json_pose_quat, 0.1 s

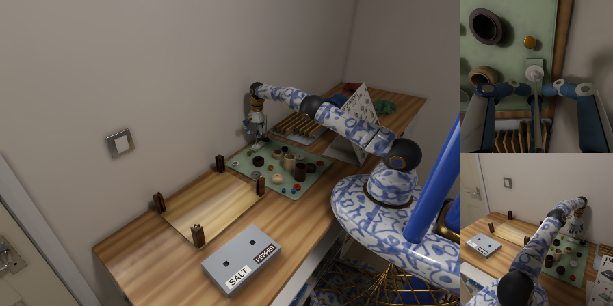R 718 -59 96, 4 -1 -100, 87 -49 4, 19, tips 0 -18 133, 15 9 132, -15 9 132. Base. Camera -47 884 812, 59 -57 -56, -72 -69 -6
{"arm": {"position": [0.718, -0.059, 0.096], "rotation": [0.013, 0.862, 0.507, 0.016], "gripper": 0.019, "thumb": [0.000, -0.018, 0.133], "index": [0.015, 0.009, 0.132], "middle": [-0.015, 0.009, 0.132]}, "base": [0.000, 0.000, 0.000]}

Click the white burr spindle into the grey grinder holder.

{"arm": {"position": [0.718, -0.059, 0.097], "gripper": 0.014, "thumb": [0.000, -0.013, 0.133], "index": [0.011, 0.007, 0.132], "middle": [-0.011, 0.007, 0.132]}}
